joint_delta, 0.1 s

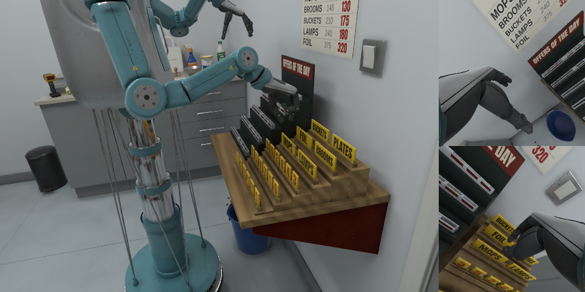R joints 6 21 -15 107 4 -66 25, 466 -249 181, 11 -1 -99, 99 -6 12, 4, tips 15 33 124, 16 61 125, 6 43 74. L joints 48 46 -38 129 43 -101 53, 432 220 398, 0 0 -100, -100 0 0, 96, tips 15 12 123, 21 -106 124, 4 -106 125. Torso joints 542. Base. Camera 164 -1015 479, 11 90 -42, 98 -16 -9

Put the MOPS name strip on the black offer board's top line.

R496499501494499512501501t500500500i500501500m500500500
